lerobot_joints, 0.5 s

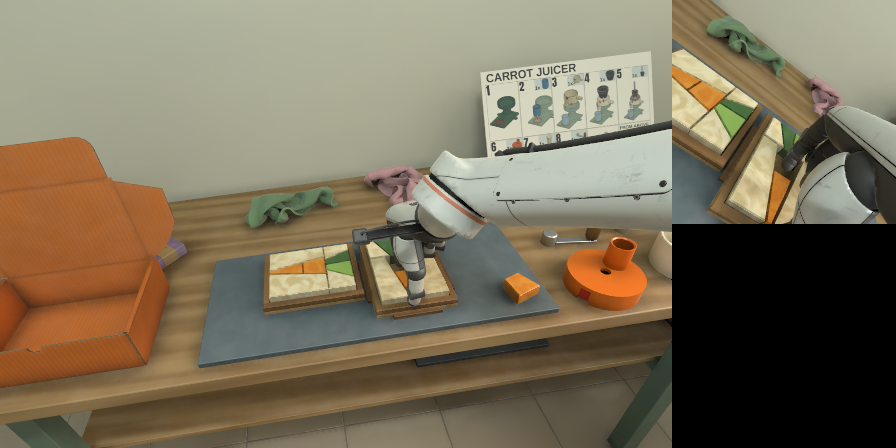R joints -36 -12 132 -42 35 41, 468 243 59, 2 0 -100, 99 17 2, 49, tips 21 18 177, 21 115 179, 9 61 102, -14 57 91, -31 57 80. Torso joints 340. Base. Camera -57 293 571, 80 10 -59, 6 -99 -8
{"j1.pos": -35.8, "j2.pos": -12.4, "j3.pos": 131.5, "j4.pos": -42.0, "j5.pos": 35.0, "j6.pos": 41.3, "grip.pos": 36, "thumb_x.pos": 21.0, "thumb_y.pos": 17.8, "thumb_z.pos": 176.8, "index_x.pos": 21.4, "index_y.pos": 114.6, "index_z.pos": 178.6, "middle_x.pos": 9.1, "middle_y.pos": 61.3, "middle_z.pos": 102.3, "ring_x.pos": -13.8, "ring_y.pos": 57.5, "ring_z.pos": 90.7, "little_x.pos": -31.3, "little_y.pos": 57.5, "little_z.pos": 80.2, "t1.pos": 339.6, "forward.pos": 0.0, "left.pos": 0.0, "turn_left.pos": 0.0}

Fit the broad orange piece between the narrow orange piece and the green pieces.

{"j1.pos": -23.2, "j2.pos": -19.6, "j3.pos": 133.4, "j4.pos": -17.1, "j5.pos": 33.9, "j6.pos": 4.3, "grip.pos": 27, "thumb_x.pos": 21.2, "thumb_y.pos": 25.0, "thumb_z.pos": 175.9, "index_x.pos": 21.4, "index_y.pos": 104.9, "index_z.pos": 177.7, "middle_x.pos": 9.1, "middle_y.pos": 62.2, "middle_z.pos": 104.7, "ring_x.pos": -13.8, "ring_y.pos": 57.4, "ring_z.pos": 94.0, "little_x.pos": -30.0, "little_y.pos": 55.2, "little_z.pos": 84.6, "t1.pos": 339.6, "forward.pos": -0.1, "left.pos": -0.1, "turn_left.pos": 0.0}
